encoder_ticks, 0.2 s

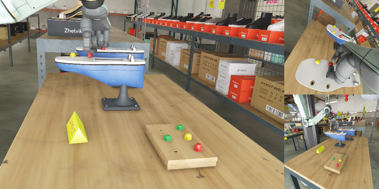R joints -69 7 112 28 -106 -58, 145 420 165, 10 -10 -99, -74 66 -14, 8, tips 22 37 129, 23 76 131, 8 53 89, -13 48 80. Torso joints 721. Base. Camera 932 64 297, -77 56 -29, 57 82 6
1264,2127,3326,2367,838,1388,8,22,37,129,23,76,131,8,53,89,-13,48,80,721,0,0,2048

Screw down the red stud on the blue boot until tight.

1264,2124,3324,2365,845,1390,2,22,41,129,24,71,131,8,53,89,-13,49,79,721,0,0,2048
